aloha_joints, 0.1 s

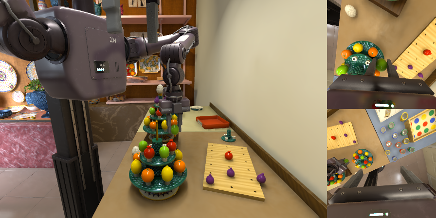R joints -13 146 44 113 -79 56 149, 394 -205 1352, 0 0 -100, 0 -100 0, 110. L joints 105 32 -113 125 -71 1 -51, 353 98 1051, 1 0 -100, 79 61 0, 30. Torso joints 870. Base. Camera 562 -474 1290, -39 89 -25, 92 40 -2
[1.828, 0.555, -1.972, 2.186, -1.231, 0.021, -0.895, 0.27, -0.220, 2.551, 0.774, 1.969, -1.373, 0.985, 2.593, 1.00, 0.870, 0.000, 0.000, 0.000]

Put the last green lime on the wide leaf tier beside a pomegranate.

[1.890, 0.427, -1.935, 2.198, -1.218, 0.100, -0.780, 0.19, -0.220, 2.551, 0.775, 1.969, -1.373, 0.985, 2.593, 1.00, 0.869, 0.000, 0.000, 0.000]
